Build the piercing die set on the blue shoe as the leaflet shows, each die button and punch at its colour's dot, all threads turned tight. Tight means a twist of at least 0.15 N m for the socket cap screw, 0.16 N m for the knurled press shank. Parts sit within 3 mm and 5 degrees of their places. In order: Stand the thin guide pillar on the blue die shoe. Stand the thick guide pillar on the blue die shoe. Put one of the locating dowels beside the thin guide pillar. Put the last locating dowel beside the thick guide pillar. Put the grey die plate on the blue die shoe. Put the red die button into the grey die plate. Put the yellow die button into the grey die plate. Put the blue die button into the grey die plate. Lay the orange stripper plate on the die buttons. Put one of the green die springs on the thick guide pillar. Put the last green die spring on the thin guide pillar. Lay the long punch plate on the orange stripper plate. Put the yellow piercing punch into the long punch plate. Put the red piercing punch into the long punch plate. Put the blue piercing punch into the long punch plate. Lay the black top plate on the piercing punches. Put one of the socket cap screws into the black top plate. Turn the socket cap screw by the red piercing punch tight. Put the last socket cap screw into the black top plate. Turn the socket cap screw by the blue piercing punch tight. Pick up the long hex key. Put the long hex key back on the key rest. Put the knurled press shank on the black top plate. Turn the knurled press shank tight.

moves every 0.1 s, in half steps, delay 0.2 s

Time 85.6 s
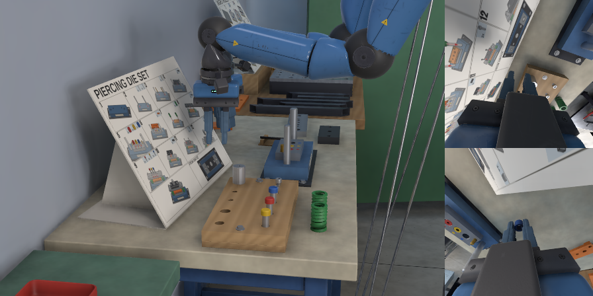C517 R505609664509600499415508553019e580557663 L497602603500600500600500494022e570549571

R597494456515470498500
R594496458516470500500
R579502465514476501500
R564510474512480500500
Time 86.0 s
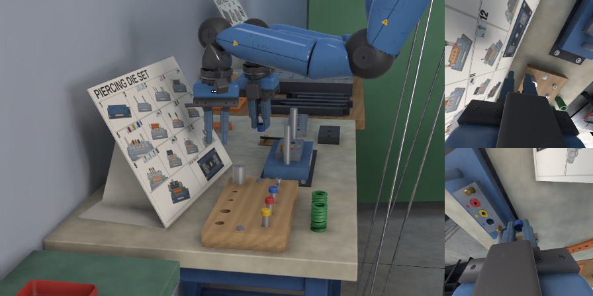C517 R527607655509599513406503534019e599558664 L497602603500600500600500494022e570549571

R543520486506486499500
R525526495503492501500
R509518499
R503506501
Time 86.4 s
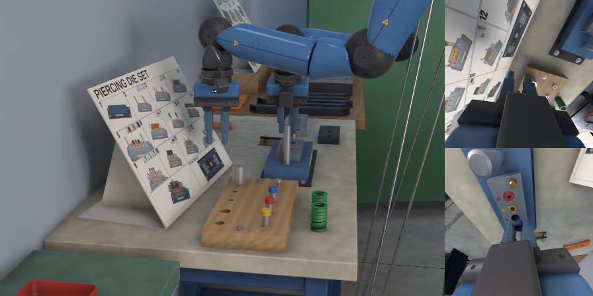C517 R541609649505597523402500519019e610557670 L497602603500600500600500494022e570549571

hold
hold
hold
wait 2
R500502500
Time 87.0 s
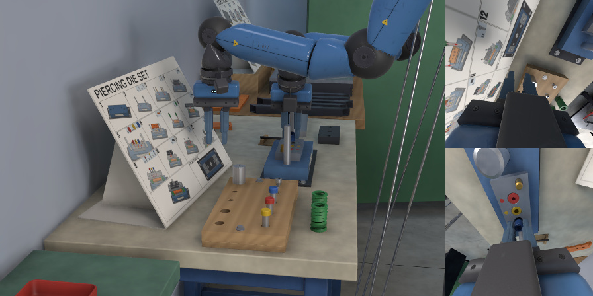C517 R542611649504597524402500518019e611556671 L497602603500600500600500494022e570549571

R500506500
R500510500
R500510500
R500506500
R501504497
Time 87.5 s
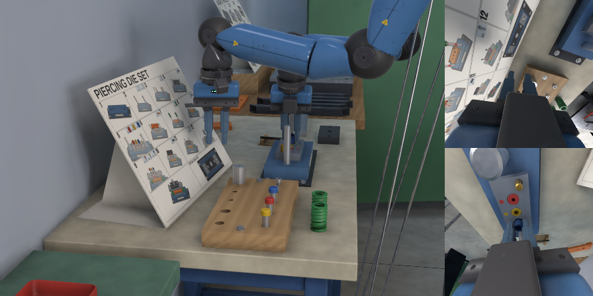C517 R542613649504597524402500518019e611556671 L497602603500600500600500494022e570549571

R501502497494500501500
R499502498488500503500
R499502498483500503500
R500502500481500504500
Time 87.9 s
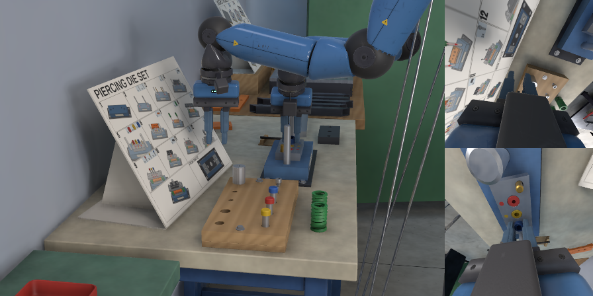C517 R542614649504597522402500518019e612556671 L497602603500600500600500494022e570549571

R501502502479500503500
R501504502477500504500
R501504502484500505500
hold
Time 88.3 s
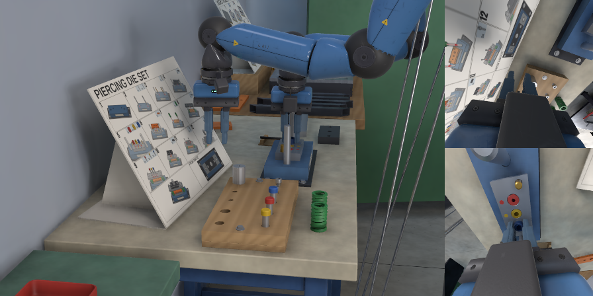C517 R542615649502600508402500518019e617555670 L497602603500600500600500494022e570549571

R500500500498500501500
hold
hold
R500500500500500500510
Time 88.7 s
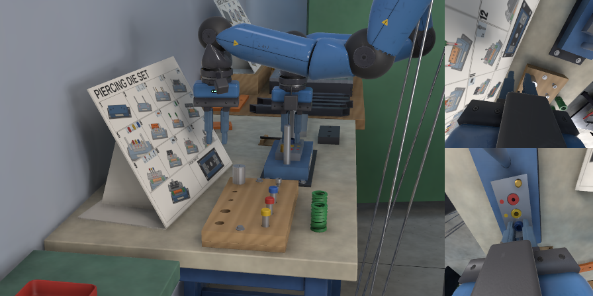C517 R542615649499600500402499518019e620554669 L497602603500600500600500494022e570549571

R500500500500500500509
hold
hold
hold
hold
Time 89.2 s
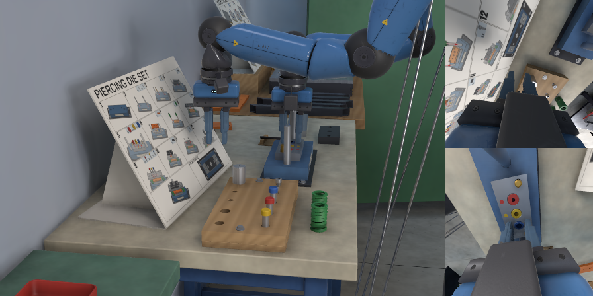C517 R542615649500600500402500518028e620554669 L497602603500600500600500494022e570549571

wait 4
R498478504500504500500
R493458509499510498500
R481456518499520498500
R469464530502530499540
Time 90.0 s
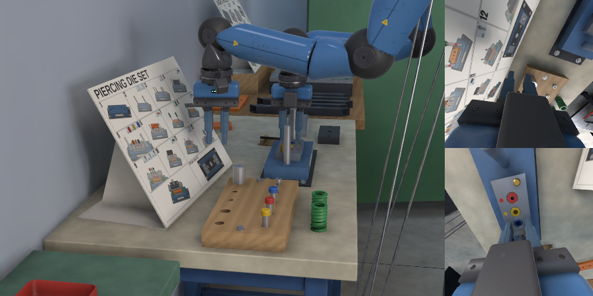C517 R542612650500600500402500521028e620555669 L497602603500600500600500494022e570549571

R455474545502544499540
R445486560500554500540
R439494573500556500540
R438500579502556499535
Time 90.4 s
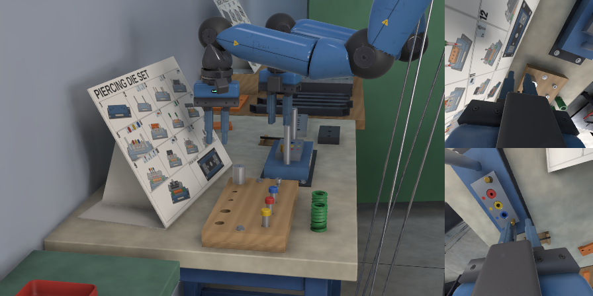C517 R534605658500600500411500546034e614556665 L497602603500600500600500494022e570549571

R441504584503550501500
R447506587501544502500
R450506588500540500500
R451508590502536499500
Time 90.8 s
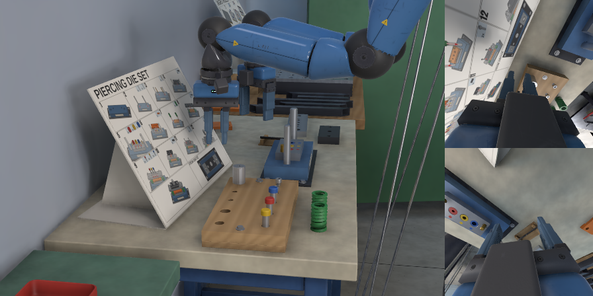C517 R520605675500600500436500577076e600558662 L497602603500600500600500494022e570549571

R454510590503532501500
R456512591503528501500
R457514593503526501500
R457514593501526502500
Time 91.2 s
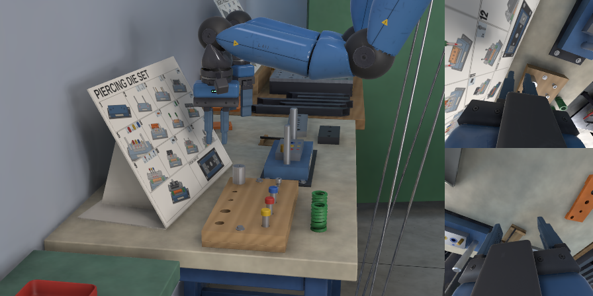C517 R510607695500600499459501591076e586557666 L497602603500600500600500494022e570549571

R460514593500524500500
R462516592502522499500
R462522590503520501500
R463526587501520502500
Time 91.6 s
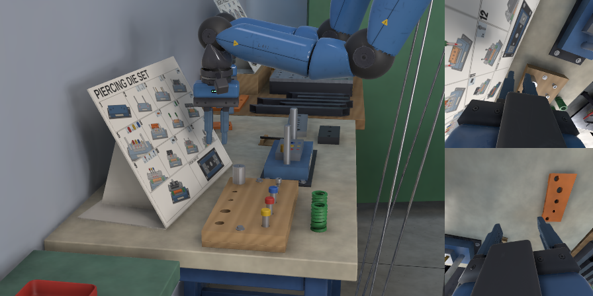C517 R501611716501600499478501597076e572554676 L497602603500600500600500494022e570549571

R469530574501516502500
R478534557501512502500
R485538537503508501500
R491536520502504499500
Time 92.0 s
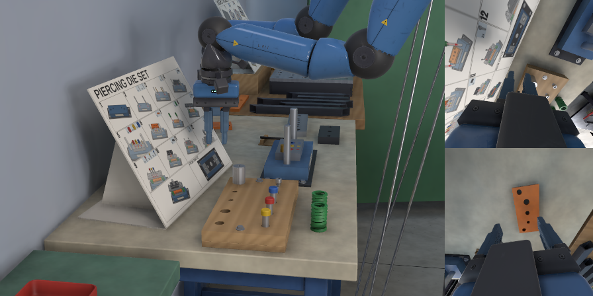C517 R493617733500600499491501600076e559547687 L497602603500600500600500494022e570549571

R497522507
R500506500501500502500
hold
hold
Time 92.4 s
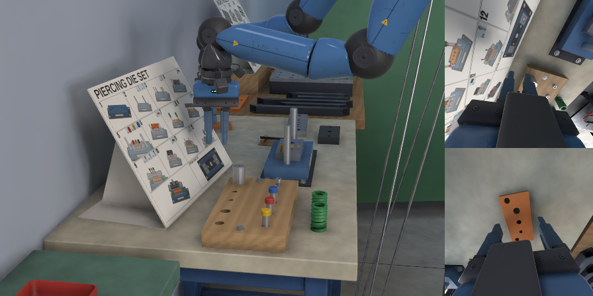C517 R492623737501600500494500600076e554542693 L497602603500600500600500494022e570549571

hold
hold
R498510501
R498522501500502500500
R498524501
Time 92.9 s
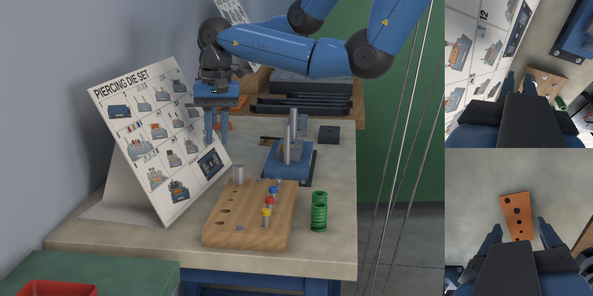C517 R492623737500600500494500600076e554543692 L497602603500600500600500494022e570549571

R500520500
R500510500
hold
hold
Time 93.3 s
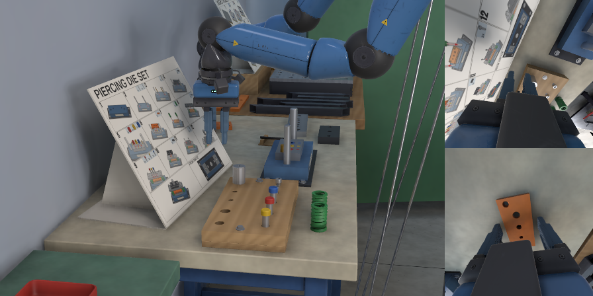C517 R491628737500600500495500600076e552541694 L497602603500600500600500494022e570549571

R502500499500500500460
R502500499500500500460
R500500500500500500460
hold
R500500500500500500460
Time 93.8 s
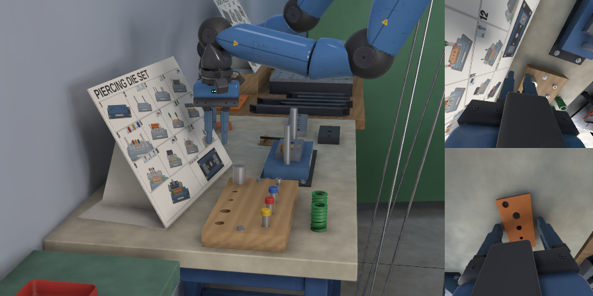C517 R492628737500600500495500600076e552541694 L497602603500600500600500494022e570549571

R500498500500500500460
R500498500500500500490
R500498500500500500490
R500498500500500500490
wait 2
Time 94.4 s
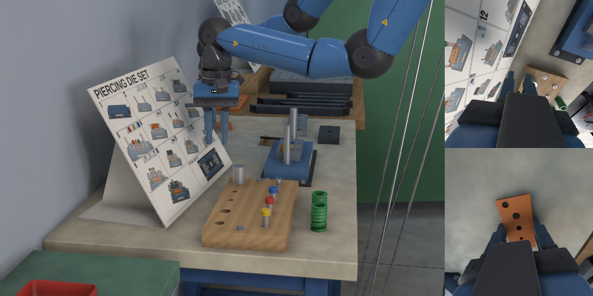C517 R491628737500600500495500600058e552541694 L497602603500600500600500494022e570549571

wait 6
R501478495500502500500
R502458485500504500500
R508452467500510500500
R516456449500518500500
R521464425500526500500
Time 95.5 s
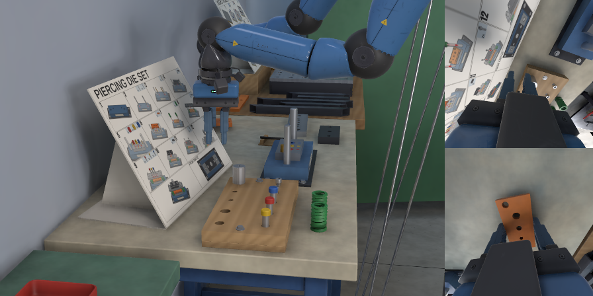C517 R491624736500600500497500600058e555543692 L497602603500600500600500494022e570549571

R524470407500532500500
R529476399500534500500
R529480397500536500500
R529484397497538499500
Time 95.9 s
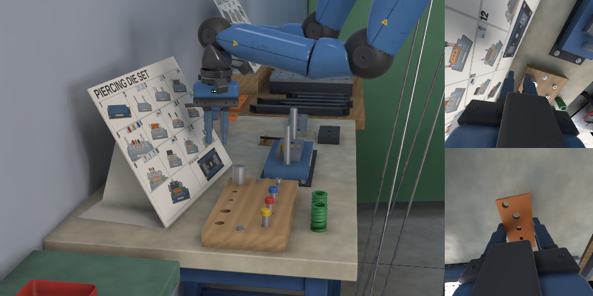C517 R496616721500600500515500599058e565551680 L497602603500600500600500494022e570549571

R529486397497538499500
R532486397500538500500
R534486396500540500500
R534486396498542501500
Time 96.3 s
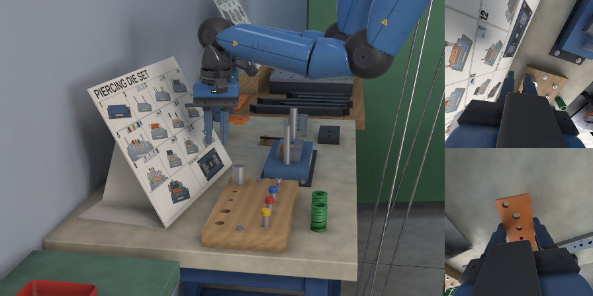C517 R502613698500600500543500591058e577556670 L497602603500600500600500494022e570549571

R535488398498542501500
R540488399497544499500
R543488400497548499500
R548488404500552500500
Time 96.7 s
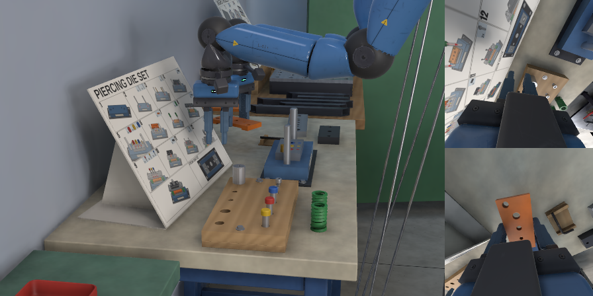C517 R510610675500600500568500573058e589558664 L497602603500600500600500494022e570549571

R555488409500558500500
R568486418497566499500
R578486431497570499500
R575492451498566501500
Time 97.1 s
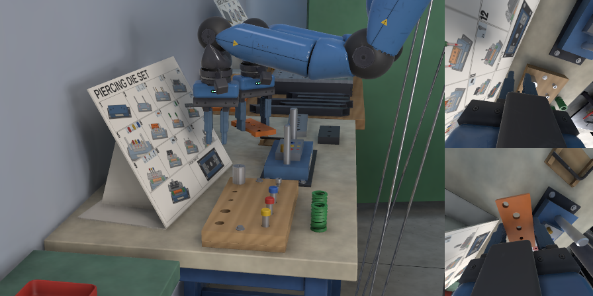C517 R521608655500600501592500540058e600558663 L497602603500600500600500494022e570549571

R568498469498558501500
R549508485499542498500
R529514494499524498500
R512510497500510500500
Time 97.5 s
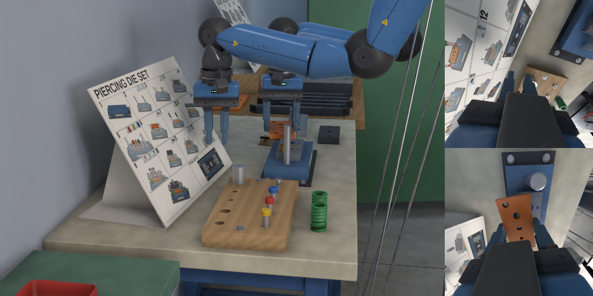C517 R537606643499600500600501492058e613556669 L497602603500600500600500494022e570549571

hold
hold
hold
hold
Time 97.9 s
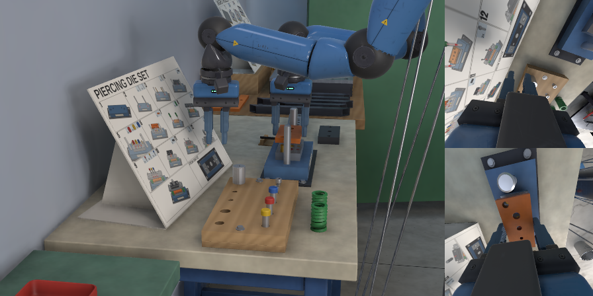C517 R541609643499600500598501481058e616555670 L497602603500600500600500494022e570549571

hold
hold
R502498499
hold
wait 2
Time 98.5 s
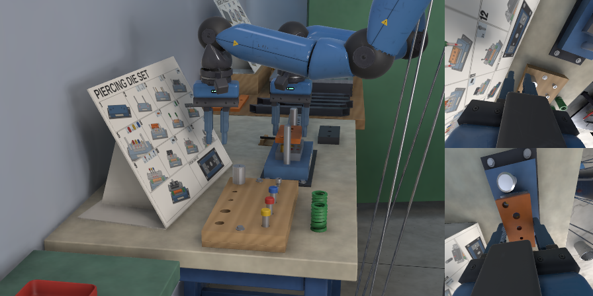C517 R541609643500600500598500481058e616555670 L497602603500600500600500494022e570549571

R502498499
R502502499
R502506499
R502508499498502501500
R500506500
R501506502
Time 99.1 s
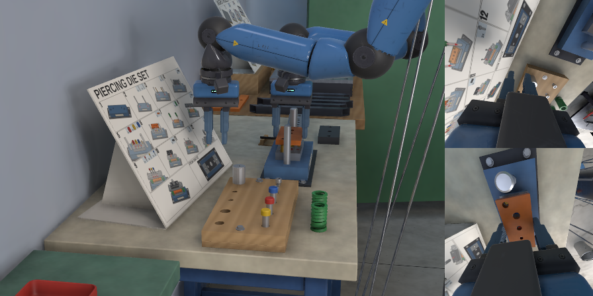C517 R541610642500600500598500481058e616555671 L497602603500600500600500494022e570549571

R500504500
hold
hold
hold
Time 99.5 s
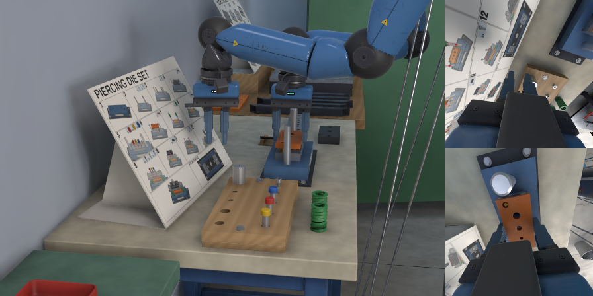C517 R541612643499600499598501480058e617555671 L497602603500600500600500494022e570549571

R502506499
R502518499500498500512
hold
R500500500500500500500
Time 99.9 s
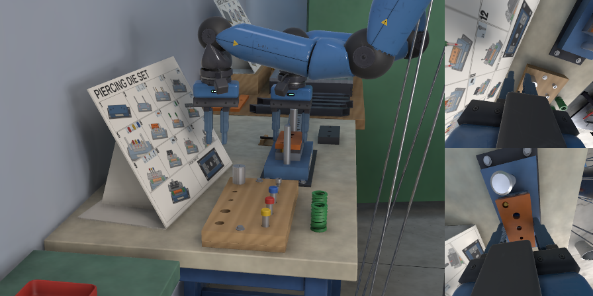C517 R541613642499600499598501480058e616555671 L497602603500600500600500494022e570549571

hold
hold
hold
R502482499
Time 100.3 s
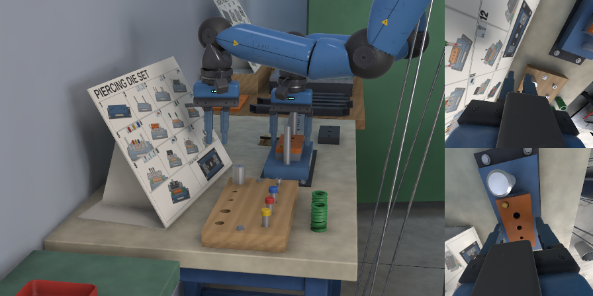C517 R541615642499600499598501481070e616555671 L497602603500600500600500494022e570549571

R505466497500498500500
R514462485500490500500
R525466471502480499500
R530470464501476497500
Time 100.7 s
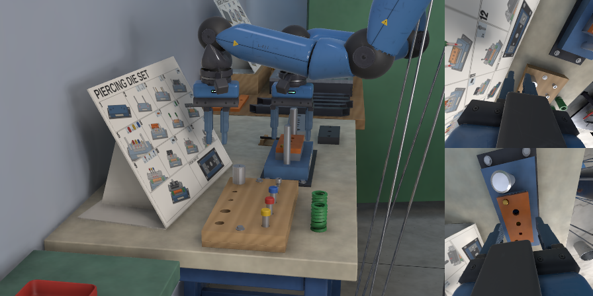C517 R542610642499600499598501483070e617555671 L497602603500600500600500494022e570549571

R530476464499478498500
R519486477500486500500
hold
hold
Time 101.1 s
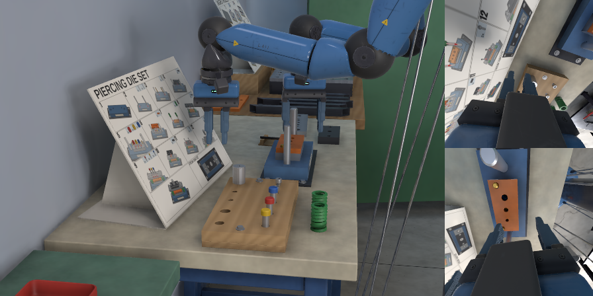C517 R548604634500600500600500499070e616555675 L497602603500600500600500494022e570549571

hold
hold
hold
B498499499
B491495495
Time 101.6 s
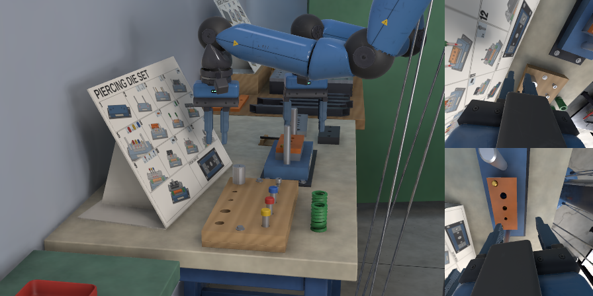C517 R548604634500600500600500500070e616555675 L497602603500600500600500494022e570549571

B481490491
B472485487
B465481483
B460478480
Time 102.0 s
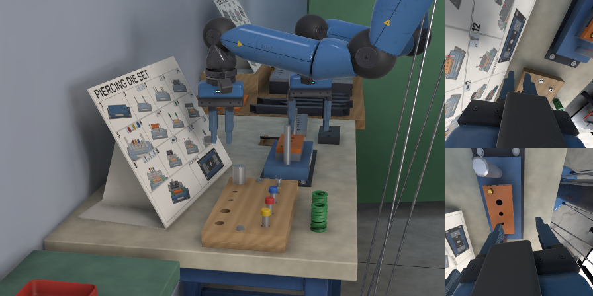C517 R553604638500600500600500498070e621555678 L501603608501600501600499492022e573549574

B457477478
B456476478
B458477479
B462480481
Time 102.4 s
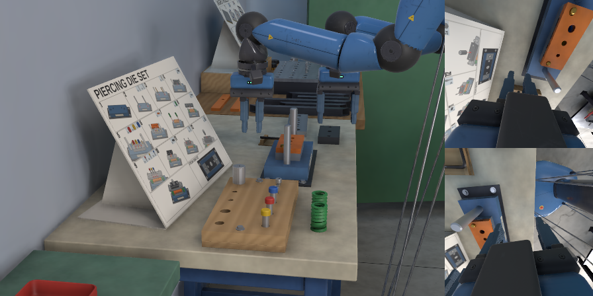C517 R573604655500600500600500491070e641555689 L519602628500600500599500485022e587549588

B468483484
B476487488
B486492492
hold
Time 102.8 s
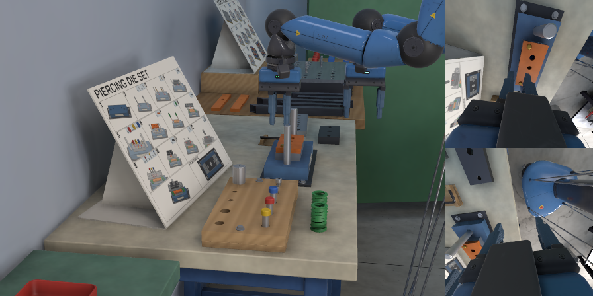C517 R591604667499600500599500486070e661555698 L536602643500600500598500480022e602549601

hold
hold
hold
hold
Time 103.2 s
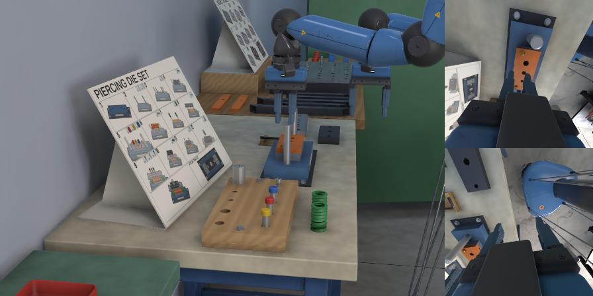C517 R593604669500600500599500485070e666555700 L537602645500600500598500479022e605549603

hold
hold
hold
hold
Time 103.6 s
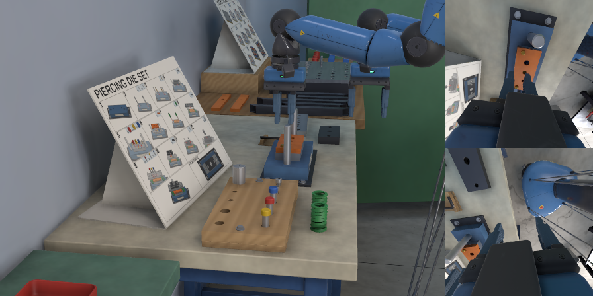C517 R593604669500600500599500485070e666555700 L538602645500600500598500479022e605549603

hold
L512490477500496500532
L527476451500490500500
L539468428500486500500
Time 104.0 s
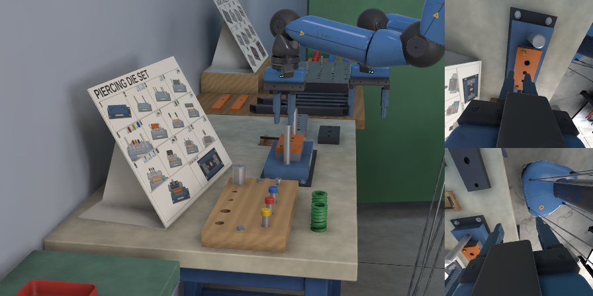C517 R592604669500600500599500485070e666555700 L537602644500600500598500480022e605549603

L544466413500484500500
L542476406500480500500
L532490402499476498500
L517508399499472498500
